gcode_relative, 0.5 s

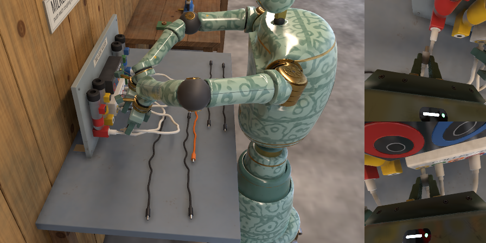R 626 0 81, 42 -1 -91, -3 -100 0, 17. L 581 162 107, 42 -2 -91, -3 -100 1, 17. Base. Camera 339 1166 983, 3 -77 -64, -100 -5 1

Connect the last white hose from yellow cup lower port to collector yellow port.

T1 G91 G1 X8.5 Y-0.5 Z-0.2 A0.0 B0.2 C0.2 S0.3
T2 G91 G1 X0.0 Y0.0 Z0.0 A0.0 B0.0 C0.0 S0.0
